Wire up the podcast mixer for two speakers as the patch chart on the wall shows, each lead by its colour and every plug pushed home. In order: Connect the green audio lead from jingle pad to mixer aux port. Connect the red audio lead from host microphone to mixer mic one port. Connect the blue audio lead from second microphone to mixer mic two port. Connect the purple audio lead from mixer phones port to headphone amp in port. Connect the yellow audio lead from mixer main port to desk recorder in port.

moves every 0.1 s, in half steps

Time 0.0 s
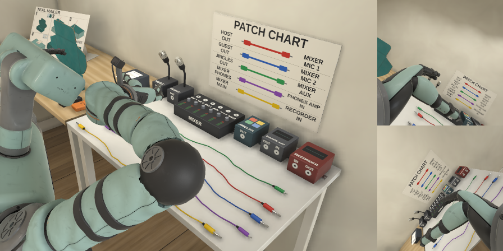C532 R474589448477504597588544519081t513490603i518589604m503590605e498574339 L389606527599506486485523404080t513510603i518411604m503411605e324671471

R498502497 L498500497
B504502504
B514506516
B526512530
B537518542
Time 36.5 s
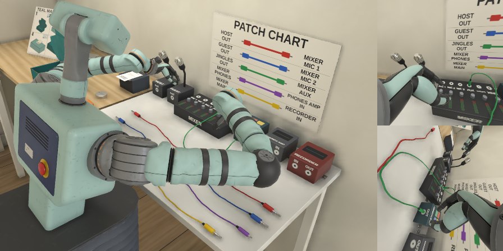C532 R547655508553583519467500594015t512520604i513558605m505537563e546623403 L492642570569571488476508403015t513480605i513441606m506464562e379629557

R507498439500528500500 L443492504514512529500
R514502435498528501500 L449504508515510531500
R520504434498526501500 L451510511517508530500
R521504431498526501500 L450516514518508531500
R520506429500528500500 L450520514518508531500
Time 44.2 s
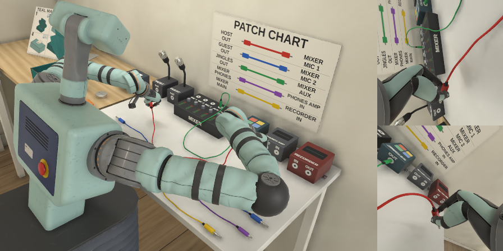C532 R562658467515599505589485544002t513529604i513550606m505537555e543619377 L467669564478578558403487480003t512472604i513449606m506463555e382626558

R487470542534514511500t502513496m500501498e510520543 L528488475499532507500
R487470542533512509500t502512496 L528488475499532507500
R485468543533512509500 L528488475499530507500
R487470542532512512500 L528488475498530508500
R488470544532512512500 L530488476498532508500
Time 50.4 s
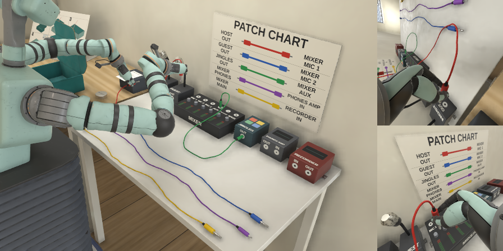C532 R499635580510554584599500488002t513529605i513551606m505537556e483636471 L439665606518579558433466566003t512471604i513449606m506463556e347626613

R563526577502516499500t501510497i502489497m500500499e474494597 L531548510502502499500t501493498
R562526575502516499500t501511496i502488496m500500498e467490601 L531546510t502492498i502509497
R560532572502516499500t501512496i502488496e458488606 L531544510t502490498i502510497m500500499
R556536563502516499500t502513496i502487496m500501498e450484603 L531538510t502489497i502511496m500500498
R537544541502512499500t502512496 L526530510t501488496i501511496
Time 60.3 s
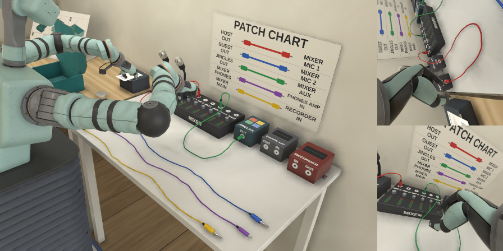C532 R504645531499593536592486536015t513520604i512559605m506536563e481607428 L438655601488578562402483503015t513480604i513441606m505463562e357619611

R498522439467492486500 L469502478500474496500
R496522440469492485500 L469502478500474496500
R496524440469494485500 L469502478502474495500
R498522439469494485500 L469502478502474495500
R498522439470492487500 L470502475499474494500
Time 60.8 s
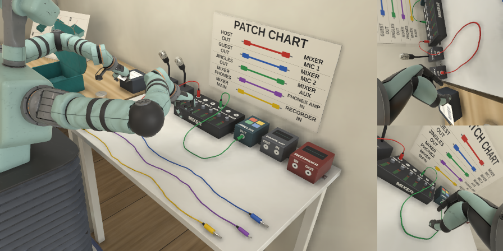C532 R504651517511599510588486546015t513520604i512559605m506536563e477603422 L430656597479578558403488481015t513480604i513441606m505463562e358616610

R496524440470492487500 L470502475499474494500
R497522445473494488500 L472502479500478496500
R498518455478496489500 L479502482501482497500
R500512470484498493500 L486500487501488497500
R501506486
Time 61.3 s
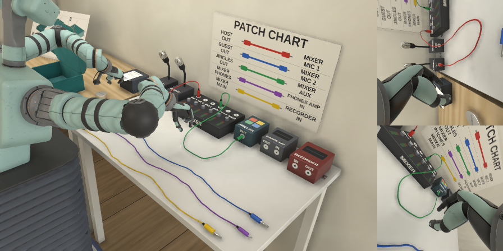C532 R503656502523596486583488554015t513520604i512559605m506536563e475601419 L422657593472580553408493462015t513480604i513441606m505463562e360611609

L499498494
hold
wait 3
R502502495 L500498491
L500500491498498501500
hold
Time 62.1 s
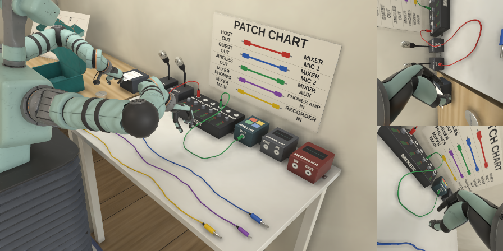C532 R504657502523596485583489554015t513520604i512559605m506536563e475602419 L422657592471580553408493461015t513480604i513441606m505463562e361611609

R501500493 L499498494500500500500
hold
hold
B499495500
B498486500
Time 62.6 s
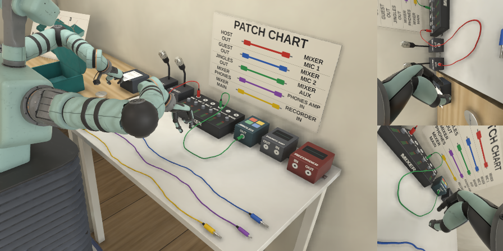C532 R503657502523596485583489554015t513520604i512559605m506536563e475601418 L422657592471580553408493461015t513480604i513441606m505463562e361611608

B497475500
B495465500
B494457500
B493450500
B492444500
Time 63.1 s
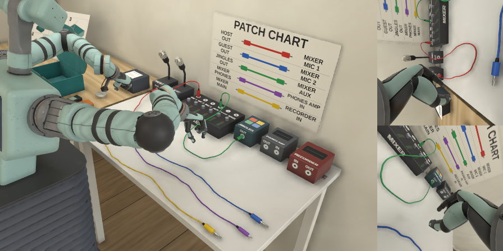C532 R516657484523596485583489554015t513520604i512559605m506536563e487601401 L435657575471580553408493461015t513480604i513441606m505463562e374610592

B491439499
B491436499
B491435500
B491435500
B492435501
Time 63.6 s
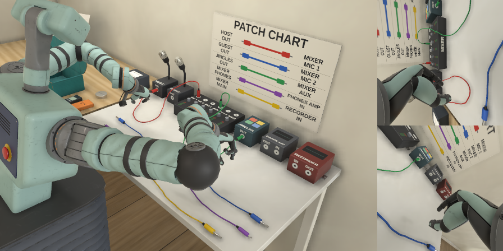C532 R539658456522597485583490554015t513520604i512559605m506536563e508601372 L458658546470580553408492461015t513480604i513441606m505463562e393610564

R485490497 B492440500
B491446499
B492453499
B494461499
B496470500
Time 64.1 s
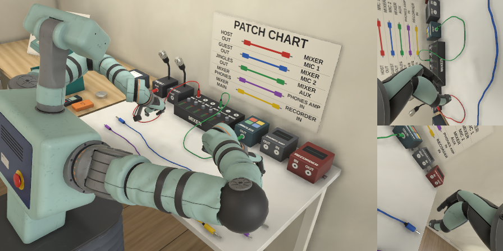C532 R555657431523596486583489554015t513520604i512559605m506536563e525601349 L474657522471580553408493461015t513480604i513441606m505463562e409610541

B497480500
B499490500
L489498497
hold
hold
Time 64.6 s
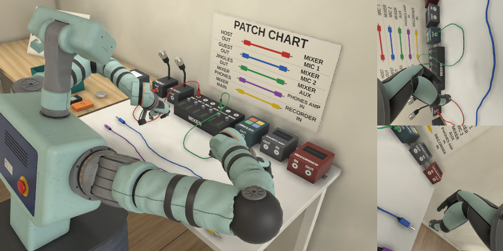C532 R558657428523596485583489554015t513520604i512559605m506536563e528601345 L476657519471580553408493461015t513480604i513441606m505463562e413610537

hold
hold
hold
hold
R495500498 L494500501
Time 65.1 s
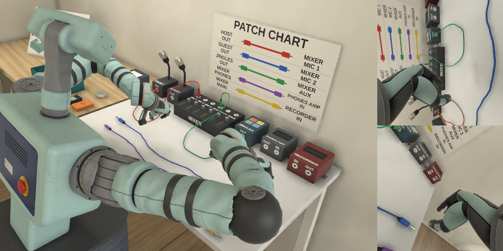C532 R558657427522596485583489554015t513520604i512559605m506536563e528601344 L477657518471580553408492461015t513480604i513441606m505463562e413609536

L492504518500498500500
L488508541501494497500
R497500499 L484514566501492497500
L480518584501490497500
L478518592500490496500
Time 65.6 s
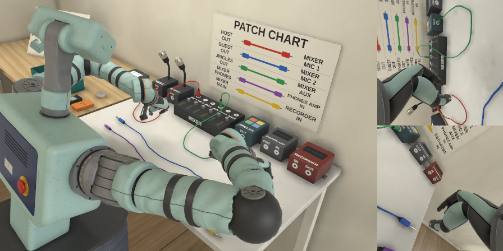C532 R558657427522596485583489554015t513520604i512559605m506536563e528601344 L475659530469580552410493457015t513480604i513441606m505463562e403615540

L481518593500490496500
L481518593501488497500
L480518591501488497500
L482518590501490497500
L482518590500490496500
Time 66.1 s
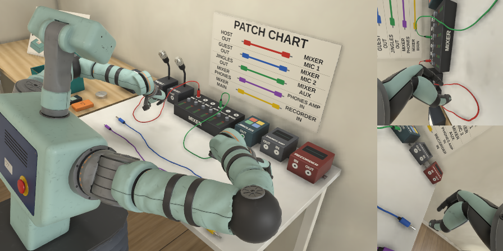C532 R558657428523596485583489554015t513520604i512559605m506536563e528601344 L470664557466581548415495447015t513480604i513441606m505463562e390619543

L481518593502490495500
L481518593502490495500
L482520590501490497500
L482518590501490497500
L482520590500490496500
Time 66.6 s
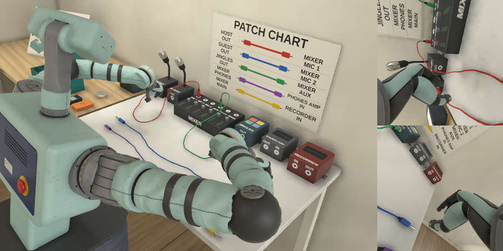C532 R558657428523596485583489554015t513520604i512559605m506536563e528601344 L465669584463582544421497439015t513480604i513441606m505463562e386622543

L484522587502490495500
L487530571502492495500
L491540553501494497500
L498548529
L505550509501500497500e559534488
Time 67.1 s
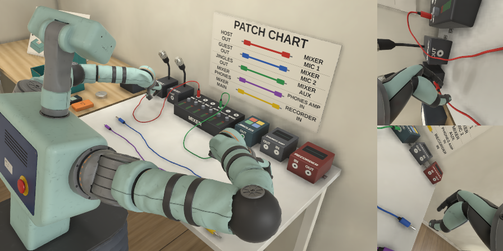C532 R558657428523596485583489554015t513520604i512559605m506536563e528601344 L462680605461582541426499433015t513480604i513441606m505463562e390627542

L506544499e557530487
L503532496
L499518494
hold
hold
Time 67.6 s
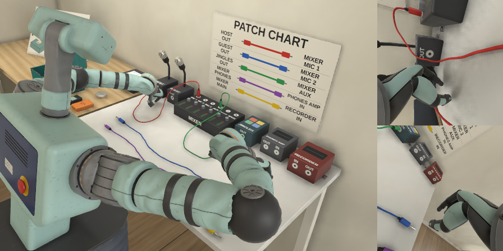C532 R558657428523596485583489554015t513520604i512559605m506536563e528601344 L463687606462583542426500433015t513480604i513441606m505463562e393630541

hold
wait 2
L496502497
hold
hold
L503500485
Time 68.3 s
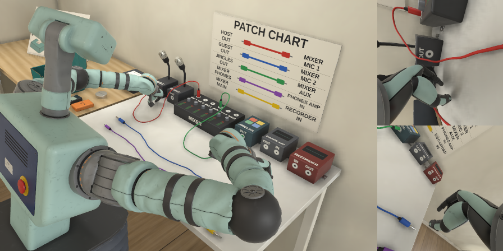C532 R558657428523596485583489554015t513520604i512559605m506536563e528601344 L464687606462583542426500433015t513480604i513441606m505463562e393630541

L512502473
L522502461
L529502454
L531502448
L525500447
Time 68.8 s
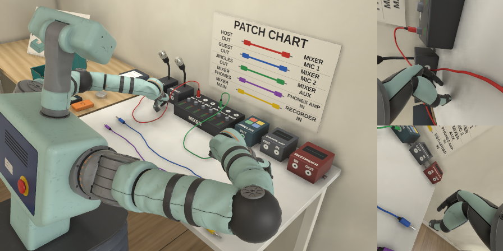C532 R558657428523596485583489554015t513520604i512559605m506536563e528601344 L472688595462583542426500433015t513480604i513441606m505463562e397632540

L519500444
L511500441
L506500442e534510488
L504502441
L505502440
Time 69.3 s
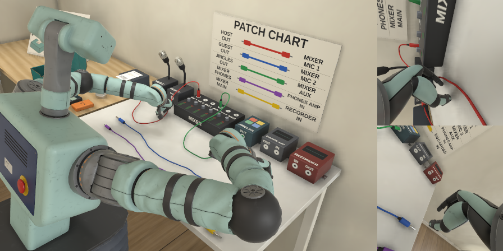C532 R558657428523596485583489554015t513520604i512559605m506536563e528601344 L475687582463583542426500433015t513480604i513441606m505463562e398633539

L504500441
L492484449500498500500
L478466457
L462446469
L451432482
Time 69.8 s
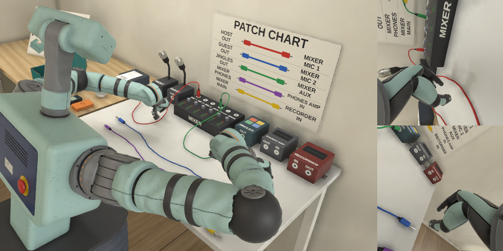C532 R558657428523596485583489554015t513520604i512559605m506536563e528601344 L471679569463583542426501433015t513480604i513441606m505463562e394631541

L456438490e484468509
L467454493
L479474496
hold
hold
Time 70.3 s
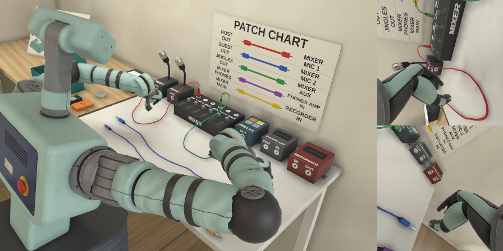C532 R558657428523596485583489554015t513520604i512559605m506536563e528601344 L465670568462583542426500433015t513480604i513441606m505463562e388624542

hold
hold
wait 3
R496528500488496495500 L456510490
R495556503475490491500 L415522483
R493566504469488490500 L401528482
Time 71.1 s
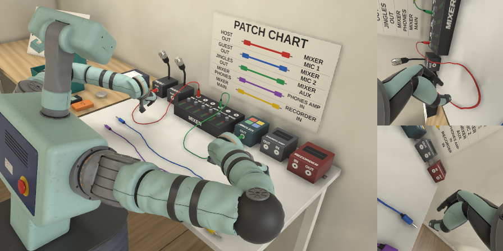C532 R558663428526594477581492558015t513520604i512559605m506536563e531606348 L457672566462582542426500433015t513480604i513441606m505463562e379624543

R493566504471490489500 L402528484
R493566504471490489500 L401526482
R495560503474490490500 L408524483
R496538500483494494500 L443516488
R495514498495498498500
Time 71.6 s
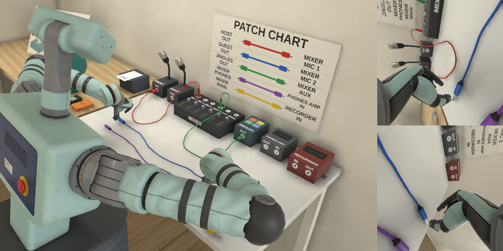C532 R557678428537583458575500566015t513520604i512559605m506536563e536619358 L434679562463583542426501433015t513480604i513441606m505463562e359620539

R497502499 L496502497
hold
L496500497
hold
hold
R495500498
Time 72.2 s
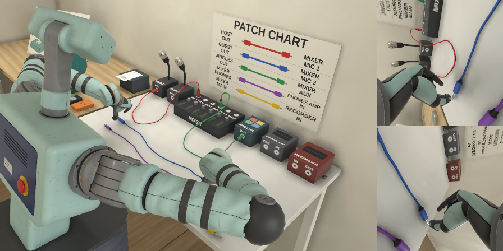C532 R557679429537583458575500566015t513520604i512559605m506536563e537619358 L434679563462583542426500433015t513480604i513441606m505463562e359619539

hold
hold
hold
R497520499500496500500 L499520498
R497538499500494500500 L501538497
R496536497500496500500 L501536497
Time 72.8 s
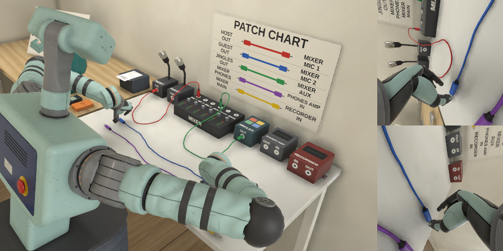C532 R557683429538583459573500568015t513520604i512559605m506536563e537621358 L434683563462583542426500433015t513480604i513441606m505463562e360622539

R496528497 L498528497
R496524497 L498524497
R496522497 L496520497
R498512497 L496512497
R498504497
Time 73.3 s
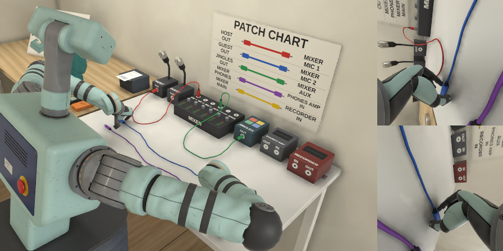C532 R557688429538583459573500568015t512520604i512559605m506536563e536625359 L434688563462583542426500433015t512480604i513441605m505463562e361626539

hold
R497504499
Rt500503500i500497500 Lt500498501i500503500
Rt501505500i501495500 Lt500496500i500506500
Lt501495500
Rt501505500i501494500 Lt501494500i501507500
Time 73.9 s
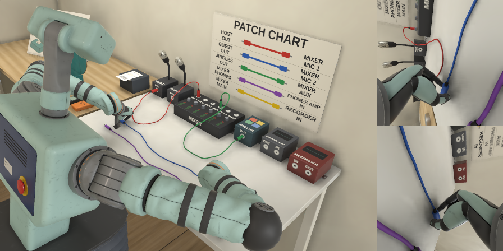C532 R557688429538583459573500568011t512523604i512557606m506536563e537625359 L434688563462583542426500433011t512477604i512443606m505463562e361626539

Rt501504500i501494500 Li501508499
Rt501504500i501493500 Lt500496500i501509499
Rt500504500i501492499 Lt500495500i501509499
Rt500504500i501491499 Lt501495500
Rt500504500i501490499 Lt501499500i501505499
